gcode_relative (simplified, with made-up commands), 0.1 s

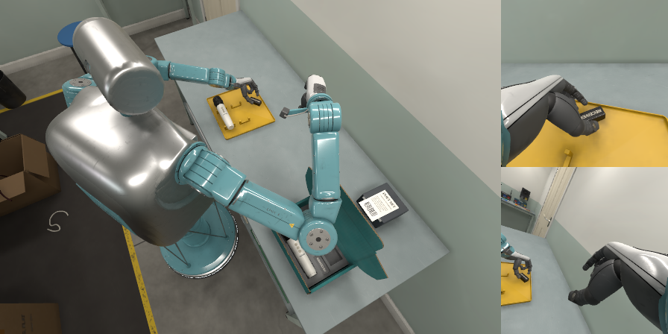R 450 -312 352, 32 36 -88, 88 24 42, 34, tips 15 13 124, 15 81 125, 6 44 74. L 614 -15 37, 4 -54 -84, -100 -8 0, 25, tips 15 -19 124, 15 -74 126, 6 -44 74. Base. Camera -95 -495 939, 38 28 -88, 55 -83 -3

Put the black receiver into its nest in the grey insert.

T1 G91 G1 X0.0 Y0.0 Z0.0 A0.0 B0.0 C0.0 S34.6
T2 G91 G1 X-0.1 Y-0.2 Z-3.2 A0.0 B0.0 C0.2 S25.4
